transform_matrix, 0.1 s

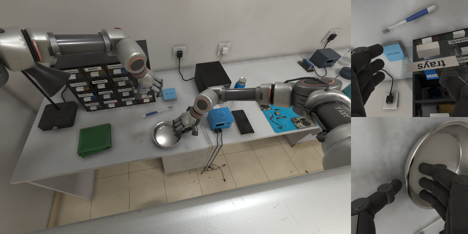R 498 -108 29, 0 43 -90, 0 90 43, 24, tips 0 -20 144, 23 21 146, 0 21 146, -23 21 146. L 637 16 211, 33 -12 -94, 34 94 0, 75, tips 0 48 145, 23 -45 147, 0 -45 147, -23 -45 146. Camera 121 -13 706, 57 -10 -82, -18 -98 0
right matrix: -1.000 0.002 -0.002 0.498 0.001 0.905 0.426 -0.108 0.002 0.426 -0.905 0.029; gripper: 0.024; thumb: 0.000 -0.020 0.144; index: 0.023 0.021 0.146; middle: 0.000 0.021 0.146; ring: -0.023 0.021 0.146
left matrix: -0.882 0.341 0.326 0.637 0.319 0.940 -0.119 0.016 -0.347 0.000 -0.938 0.211; gripper: 0.075; thumb: 0.000 0.048 0.145; index: 0.023 -0.045 0.147; middle: 0.000 -0.045 0.147; ring: -0.023 -0.045 0.146

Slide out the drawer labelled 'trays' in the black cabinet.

right matrix: -1.000 0.002 0.000 0.498 0.002 0.905 0.426 -0.109 0.001 0.426 -0.905 0.029; gripper: 0.019; thumb: 0.000 -0.018 0.145; index: 0.023 0.018 0.147; middle: 0.000 0.018 0.147; ring: -0.023 0.018 0.147
left matrix: -0.886 0.335 0.320 0.616 0.312 0.942 -0.120 0.016 -0.342 -0.007 -0.940 0.209; thumb: 0.000 0.047 0.144; index: 0.023 -0.047 0.147; middle: 0.000 -0.047 0.147; ring: -0.023 -0.047 0.146
